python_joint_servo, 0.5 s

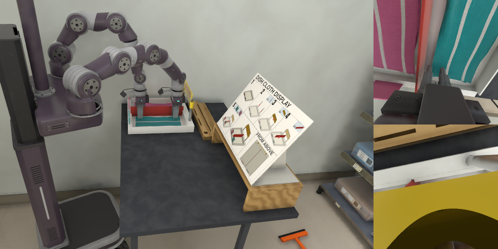R joints -18 71 5 57 0 47 38, 566 -20 37, -1 0 -100, -34 -94 0, 20. L joints -23 33 40 93 1 14 3, 386 50 36, 1 -1 -100, -34 -94 0, 20. Torso joints 743. Base. Camera -114 -1129 767, 49 70 -52, 85 -52 9
right.servo_j([-0.322, 1.238, 0.092, 0.996, 0.006, 0.821, 0.667])
right.gripper.move(0.020)
left.servo_j([-0.401, 0.577, 0.690, 1.619, 0.014, 0.245, 0.044])
left.gripper.move(0.020)
torso.move(0.743)
base.move(0.000, 0.000, 0.000)

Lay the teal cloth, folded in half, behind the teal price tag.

right.servo_j([-0.283, 0.901, 0.158, 1.289, 0.005, 0.800, 0.628])
left.servo_j([-0.517, 0.321, 0.628, 1.789, 0.005, 0.394, 0.168])
